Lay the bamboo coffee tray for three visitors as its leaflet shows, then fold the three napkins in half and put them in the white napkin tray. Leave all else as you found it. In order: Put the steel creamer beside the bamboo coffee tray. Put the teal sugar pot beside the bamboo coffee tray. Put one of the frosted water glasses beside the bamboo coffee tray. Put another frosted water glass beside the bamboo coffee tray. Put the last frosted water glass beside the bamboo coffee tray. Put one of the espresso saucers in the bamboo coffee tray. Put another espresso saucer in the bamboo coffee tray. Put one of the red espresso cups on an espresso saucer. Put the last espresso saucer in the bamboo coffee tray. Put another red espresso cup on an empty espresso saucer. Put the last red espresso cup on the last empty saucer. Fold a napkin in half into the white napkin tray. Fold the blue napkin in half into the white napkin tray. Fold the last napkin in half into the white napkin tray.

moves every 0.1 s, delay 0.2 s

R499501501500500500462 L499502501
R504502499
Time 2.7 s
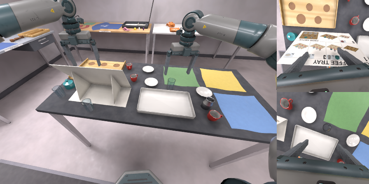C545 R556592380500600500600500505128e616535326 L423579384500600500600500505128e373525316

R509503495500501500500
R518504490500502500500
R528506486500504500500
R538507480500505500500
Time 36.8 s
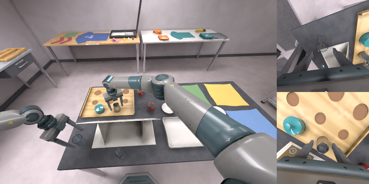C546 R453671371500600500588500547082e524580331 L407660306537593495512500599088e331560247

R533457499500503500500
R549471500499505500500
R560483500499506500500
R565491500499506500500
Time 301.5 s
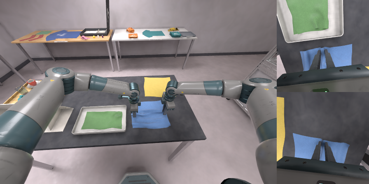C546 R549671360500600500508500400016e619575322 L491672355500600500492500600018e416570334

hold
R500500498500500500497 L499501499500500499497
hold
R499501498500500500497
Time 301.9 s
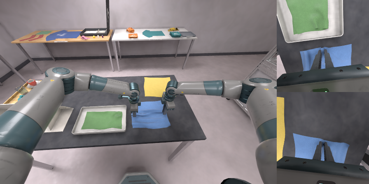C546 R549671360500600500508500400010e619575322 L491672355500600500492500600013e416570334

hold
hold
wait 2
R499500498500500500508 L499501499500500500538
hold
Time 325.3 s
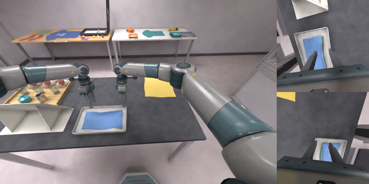C546 R476650367501598481504481402052e549569342 L418650364501598480496520598052e369556311

R565499516510503500500 L565499519510503500500
R566500516510502500500 L565500519511503500500
R566502516510502500500 L566501519510502500500
R566503516509502500500 L566503519510502500500e545503526
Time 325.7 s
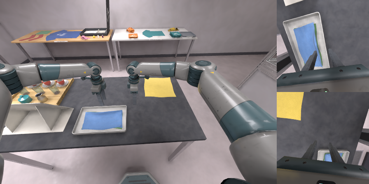C546 R495650372500600491501491400052e568567342 L437650370500599490499510599052e377556318

R566505515 L566504519
R566507514 L565506518
R566508514 L564508517
R565511513e540503484 L564511516
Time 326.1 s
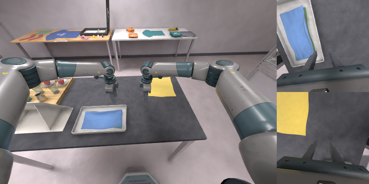C546 R515649377500600500499500400052e587564339 L457649376500600499501501600052e390555326

R564513513e538503483 L563513515
R563513513e535503483 L563513516
R562513513e531505484 L561513515
R559513512e527506485 L559512514
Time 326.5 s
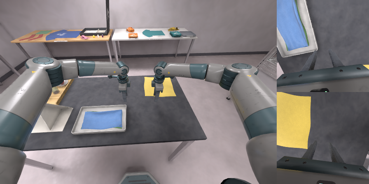C546 R535653382500600500499500400052e601565334 L476653382500600499501501600052e408558333

R552511511 L552510513
R544509508 L544509510
R534506507 L534507508
R525504505 L525505506
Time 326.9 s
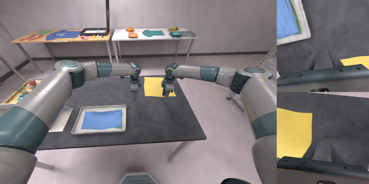C546 R553658386499600500499500400052e611567328 L494658386500600499501501600052e427564336

R515502503 L515503503
hold
hold
hold
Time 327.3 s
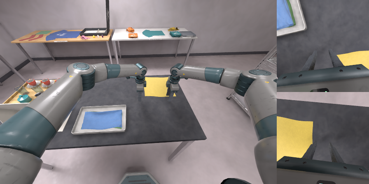C546 R561660388500600500499500400052e615568326 L502660388500600499501501600052e438567337

hold
hold
hold
R497499498 L497499499
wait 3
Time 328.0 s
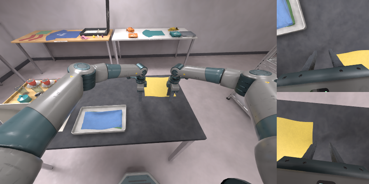C546 R561660388500600500499500400052e615568326 L502660388500600500501500600052e439567337

hold
hold
B501499500
B507497500
B515493501
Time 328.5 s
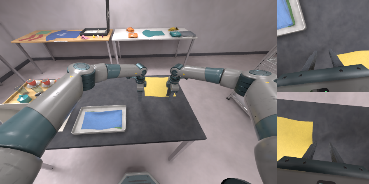C546 R561660388500600500499500400052e615568326 L502660389500600500501500600052e438567337

B525489501
B533486502
B541483502
B545481502
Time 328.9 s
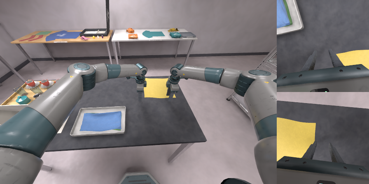C545 R561659389500600500499500400052e615568328 L502659390500600500501500600052e439567338

B548479502
B548479502
B548479502
L498498498 B544481502
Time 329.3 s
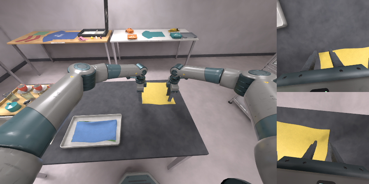C546 R561660388500600500499500400052e615568326 L502660389500600500501500600052e439567337

B540483502
B533486501
B525489501
B516493501
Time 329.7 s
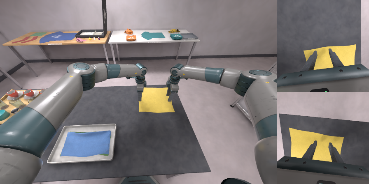C546 R560660387500600500499500400052e615568325 L501660388500600500501500600052e438566336

hold
hold
hold
hold
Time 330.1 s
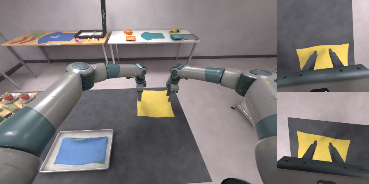C546 R560660387500600500499500400052e615568325 L501660388500600500501500600052e437566336

hold
hold
hold
hold
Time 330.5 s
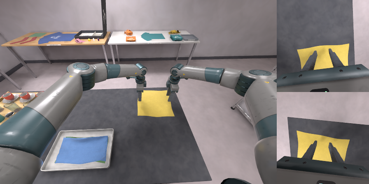C546 R561660388500600500499500400052e615568326 L502660389500600500501500600052e438567337

hold
hold
hold
hold
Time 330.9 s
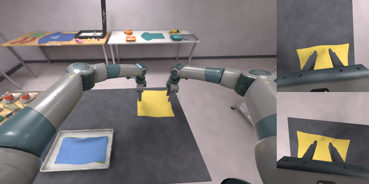C546 R561660388500600500499500400052e615568326 L502660388500600500501500600052e438567337

R500503498 L499503498
R500506498 L499507498
R501512497 L499512498
R501515497500501500500 L499515498500501500500
R501517497 L499517498
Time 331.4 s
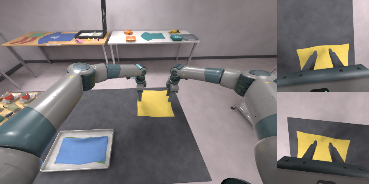C546 R561661388500600500499500400052e615568326 L502660388500600500501500600052e438567337

R501516498 L499517498
R501514498 L499515498
R501511498 L499511498
L499507498
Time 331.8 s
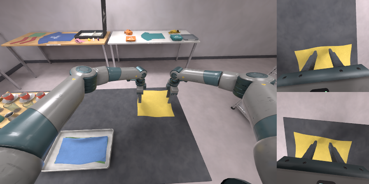C546 R561666387500600500498500400052e614571325 L502666388500600500502500600052e439571336

hold
R499500499
hold
hold
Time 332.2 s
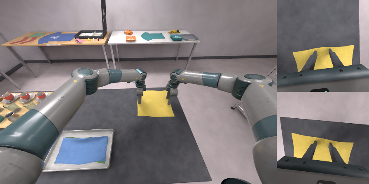C546 R562669387500600500498500400052e614573325 L502669388500600500502500600052e440573336

R499500499 L500500499
R499502499 L500502499
R499504499 L500504499
R499504498 L499504498
R499503498 L499503498
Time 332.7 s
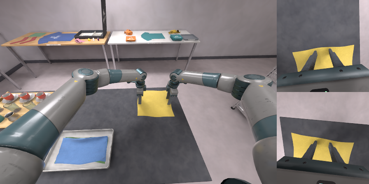C546 R562669387500600500498500400052e614573325 L502669388500600500502500600052e440573336

R498502498 L499502499
L499501499
R499501499
R499501499
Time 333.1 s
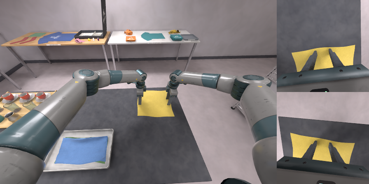C546 R562671387500600500498500400052e614574325 L502671388500600500502500600052e441574336

hold
hold
R499501499500500500497 L499500499500500500497
hold
R499501499500500500497 L499500499500500500497
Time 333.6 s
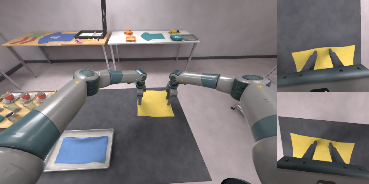C546 R562671387500600500498500400052e614574326 L502671388500600500502500600052e441574336

hold
R499501498500500500497 L499500498500500500497
hold
R499501498500500500497 L499500499500500500497
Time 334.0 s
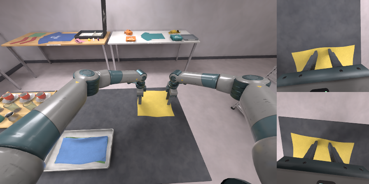C546 R562671387500600500498500400047e614574326 L502671388500600500502500600047e441574336

hold
R499501499500500500497 L499500499500500500497
hold
R499501499500500500497 L499500498500500499497
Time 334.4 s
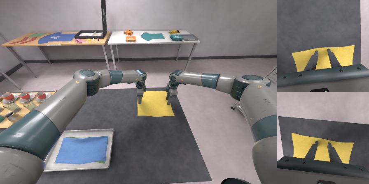C546 R561671387500600500498500400042e614574326 L502671388500600500502500600041e441574336

hold
R499501499500500500497 L499500499500500499497
L499500499500500500500
R499501499500500500497 L499500499500500500497
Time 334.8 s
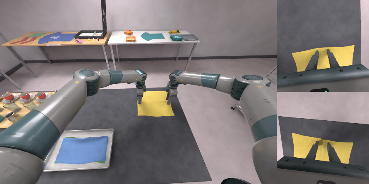C546 R561671387500600500498500400038e614574326 L502671388500600500502500600036e441574336

hold
R499501499500500500497 L499500499500500500497
hold
R499501498500500500497 L499500499500500500497
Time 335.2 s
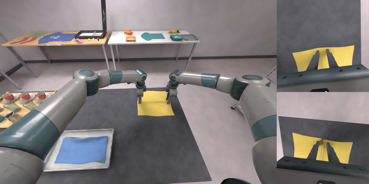C546 R561671387500600500498500400033e613574326 L502671388500600500502500600031e441574336

hold
R500501498500500500497 L499500499500500500497
hold
R500501499500500500497 L499500499500500500497
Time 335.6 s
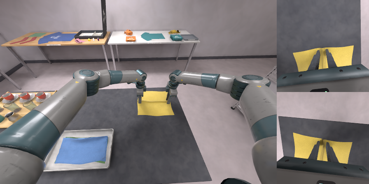C546 R561671387500600500498500400028e613574326 L502671388500600500502500600026e441574336

hold
R500501499500500500497 L499500498500500500497
hold
R499501499500500500497 L499500498500500500497
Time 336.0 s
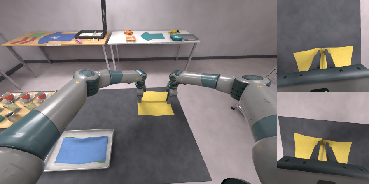C546 R561671387500600500498500400023e614574326 L502671389500600500502500600020e441574336

hold
R499501499500500500497 L499500499500500500497
hold
R500501498500500500497 L499500499500500500497
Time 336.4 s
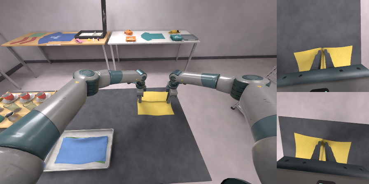C546 R561671387500600500498500400018e614574326 L502671388500600500502500600015e441574336

hold
R500501498500501500497 L499500499500500500497
hold
R499501499500500500497 L499500499500500500497
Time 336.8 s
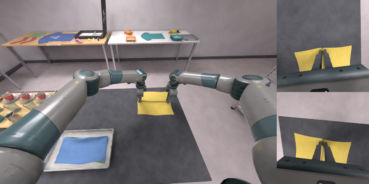C546 R561671387500600500498500400013e614574326 L502671388500600500502500600009e441574336

hold
R499501499500500500497
L499500498500500499508
hold
